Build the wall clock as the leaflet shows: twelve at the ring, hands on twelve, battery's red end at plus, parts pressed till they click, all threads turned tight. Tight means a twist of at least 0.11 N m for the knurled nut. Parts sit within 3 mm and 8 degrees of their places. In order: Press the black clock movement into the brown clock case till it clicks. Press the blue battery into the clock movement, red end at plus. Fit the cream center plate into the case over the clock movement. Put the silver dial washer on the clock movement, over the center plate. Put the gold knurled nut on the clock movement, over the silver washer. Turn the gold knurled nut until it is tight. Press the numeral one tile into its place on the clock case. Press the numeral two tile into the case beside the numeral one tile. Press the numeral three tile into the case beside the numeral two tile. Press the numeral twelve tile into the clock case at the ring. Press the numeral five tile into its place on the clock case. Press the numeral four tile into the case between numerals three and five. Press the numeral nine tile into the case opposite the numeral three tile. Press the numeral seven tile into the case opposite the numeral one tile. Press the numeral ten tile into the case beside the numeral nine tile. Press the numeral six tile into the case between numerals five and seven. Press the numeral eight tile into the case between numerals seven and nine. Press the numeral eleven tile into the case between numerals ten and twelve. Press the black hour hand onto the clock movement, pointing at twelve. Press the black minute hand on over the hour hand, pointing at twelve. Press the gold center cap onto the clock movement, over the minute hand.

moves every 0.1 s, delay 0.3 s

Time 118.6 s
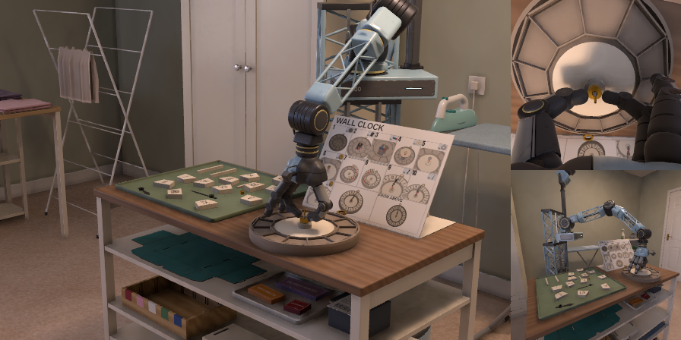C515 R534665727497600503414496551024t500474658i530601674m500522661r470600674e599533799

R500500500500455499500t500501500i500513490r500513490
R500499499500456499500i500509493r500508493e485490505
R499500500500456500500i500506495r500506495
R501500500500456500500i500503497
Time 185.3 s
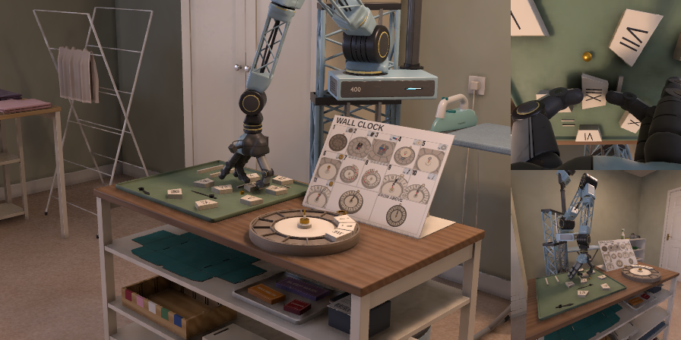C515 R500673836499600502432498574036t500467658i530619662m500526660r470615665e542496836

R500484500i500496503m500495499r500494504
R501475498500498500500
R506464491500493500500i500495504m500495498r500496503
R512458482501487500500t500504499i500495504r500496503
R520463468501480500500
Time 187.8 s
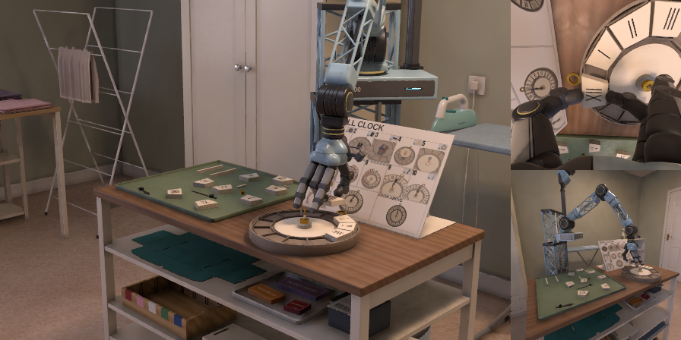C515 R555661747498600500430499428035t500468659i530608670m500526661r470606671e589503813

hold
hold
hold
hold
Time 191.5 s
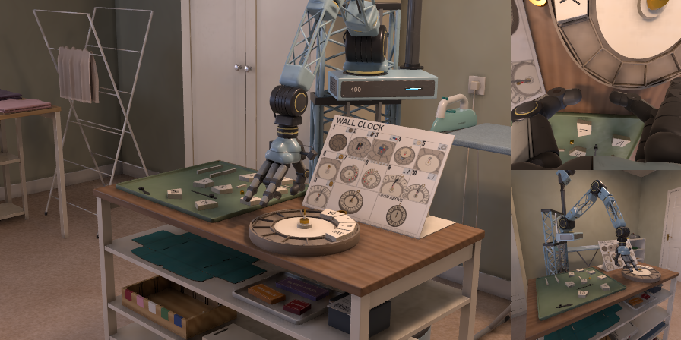C515 R519662769498600499430497429044t500465658i530624657m500532660r470625657e564499822

R467507545
R472507540
R479508528
R487508517
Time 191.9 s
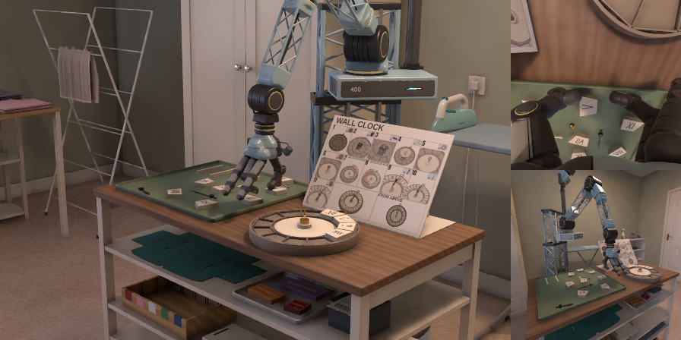C515 R504664790497600498431496428044t500465658i530625657m500532660r470625657e549496831

R494507508
R498504503
hold
hold
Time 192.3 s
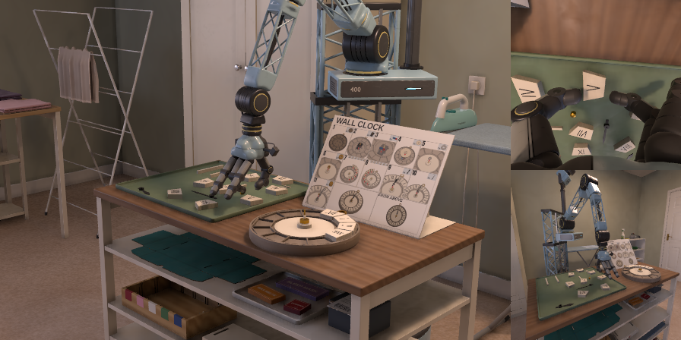C515 R497668798497600498431496428044t500465658i530625657m500532660r470625657e542497835

R501501500
hold
hold
hold
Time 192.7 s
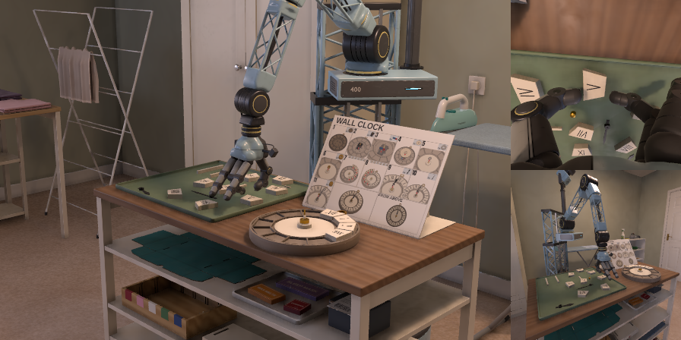C515 R497668798497600498431496428044t500465658i530625657m500532660r470625657e542497835

R501505500
R502510500
R501512499
R500510500m500499500
R500507500t500498501
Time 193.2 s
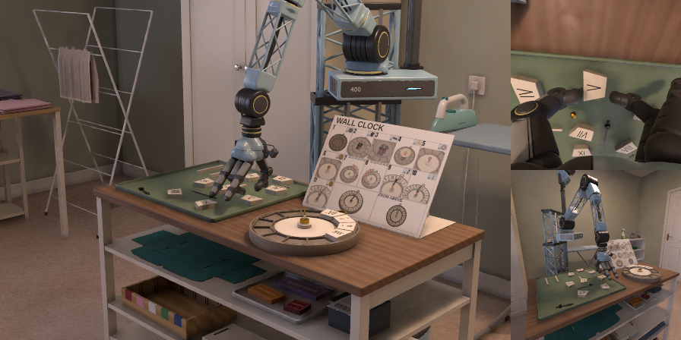C515 R498670799497600498431496428044t500465658i530625657m500532660r470625657e541499834

R500504500t500499500i500497502m500498499r500498502
Ri500500499m500499500r500499500
Rt500499500i500501499
Rt500501500i500500501m500499500r500499501
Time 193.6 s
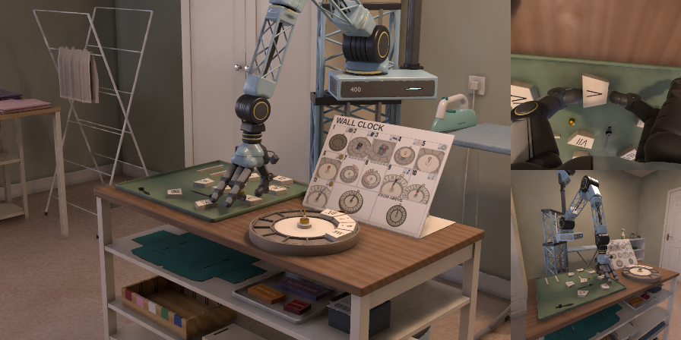C515 R498674798497600498431496428044t500464658i530624657m500532660r470625657e540501833

Rt500500499i500501499r500503497
Rt500504500m500496501
Rm500496501
Rm500495500
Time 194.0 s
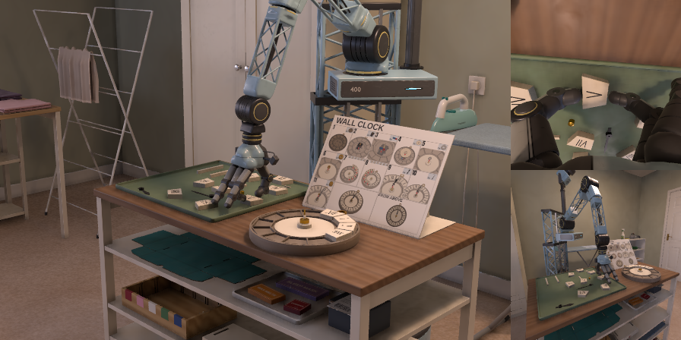C515 R498674798497600498431496428044t500464658i530625657m500531660r470620661e540501833

Rt500505500m500495500
Rt500505500m500495500
Rt500501499m500499499
Rt500501499i500503497m500497498r500502498
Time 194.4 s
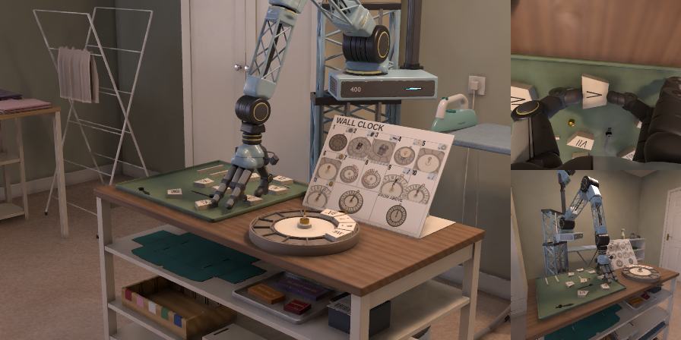C515 R498674798497600498431496428036t500467658i530619662m500527660r470620661e540501833

Ri500502498r500501499
Ri500501499
R500499501r500501499
R500498500
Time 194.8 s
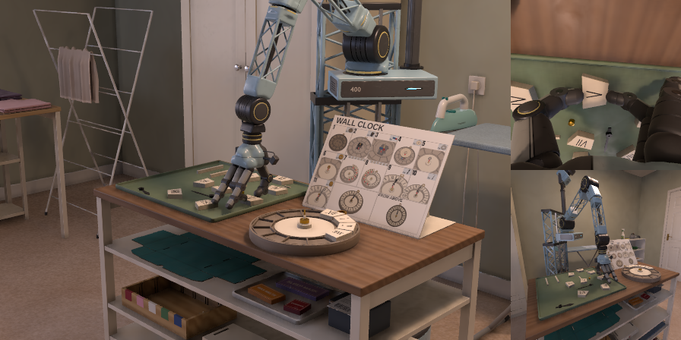C515 R498674798497600498431496428036t500468658i530618662m500527660r470619662e540501833

hold
hold
hold
R500497501t500502499i500502499m500496499r500501499
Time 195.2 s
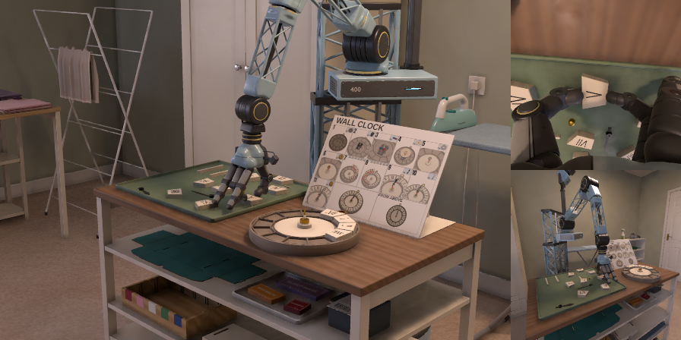C515 R498673798497600498430496428036t500468658i530616664m500526660r470617664e540501833

R501493500i500500499r500500499
R502485495500502500500t500503499i500499500m500495499r500499500
R504479488500507500500i500497502m500495498
R506480479500520500500i500492505r500502499
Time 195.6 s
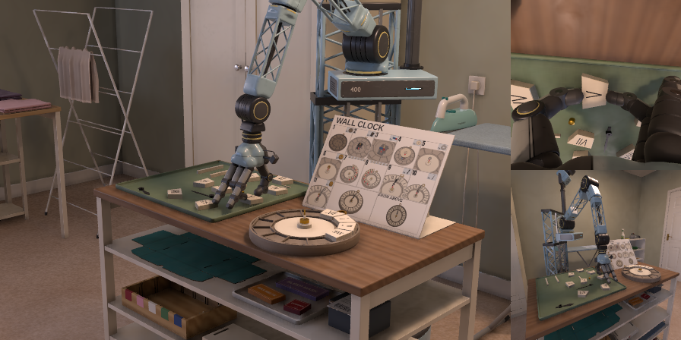C515 R498672798497600498430496428036t500468658i530617664m500526660r470615666e541500833

R509485473500533500500
R510489469500539501500t500504499i500493505
R510491468500541501500
R510493468500542500500
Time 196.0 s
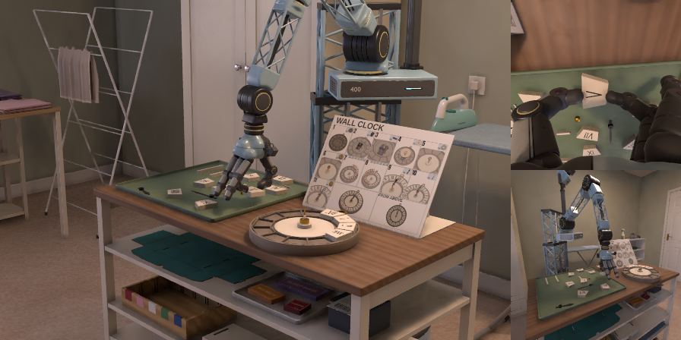C515 R500664790497600498413496451035t500467658i530610668m500526660r470612667e551497829

R510495468500542500500
R510496469500541501500
R510495469500540501500
R509496470500539500500
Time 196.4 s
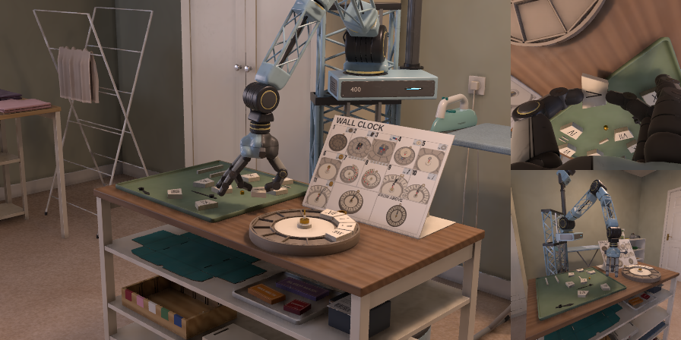C515 R505661777497600501401497513035t500468659i530607670m500526660r470614666e568503818

R508496471500538500500
R508496471500538500500e530527482
R509496471500538501500
R510496471500538501500
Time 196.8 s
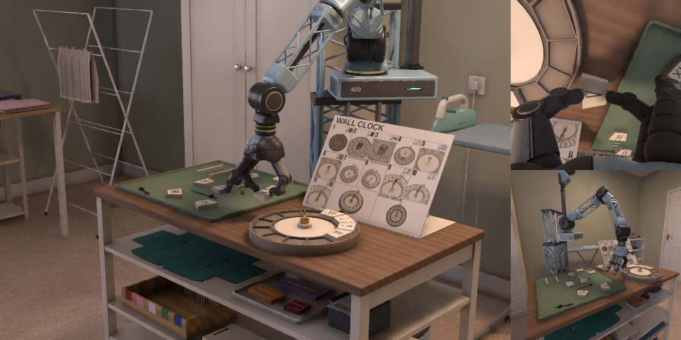C515 R509659764498600503426496567035t500468659i530607671m500526660r470614666e581512809

R508496472500538500500
R508496471500538500500e521532487
R510496467500539500500e532546484
R513495461499535501500e529550485
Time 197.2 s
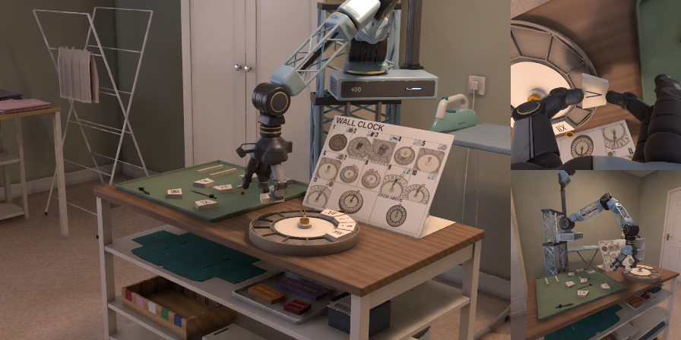C515 R512657751500600505476496597035t500468659i530607671m500526660r470614666e591523803

R516493450499521500500e511540490
R518492442499508500500e496529494
R517493442e487529494
R517495446e483529496
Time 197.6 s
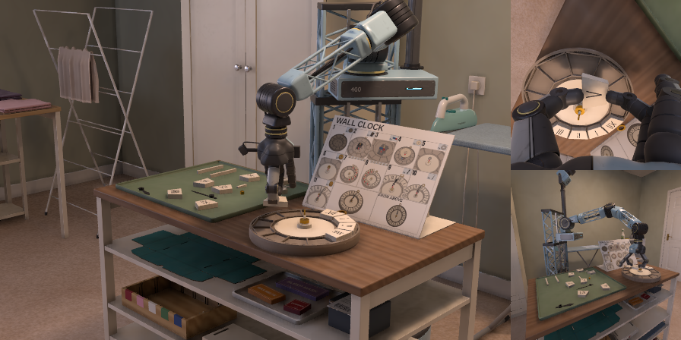C515 R518655734502600504523495597035t500468659i530607671m500526660r470614666e601543797

R514502455e478527497
R510509464e474527498
R508514468499500499500
R507516474
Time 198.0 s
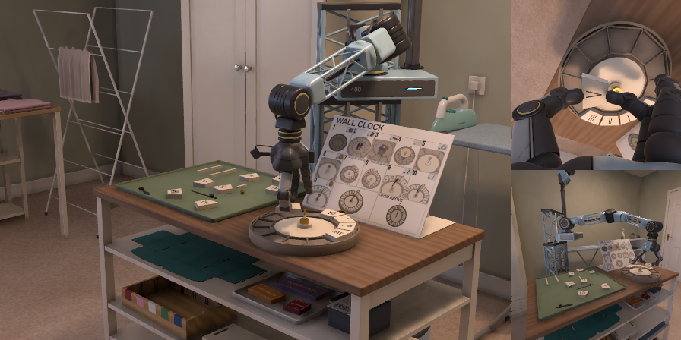C515 R525653710501600505525495597035t500468659i530607671m500526660r470614666e594555795

R503520485
R500520494
R499512497
R499505499
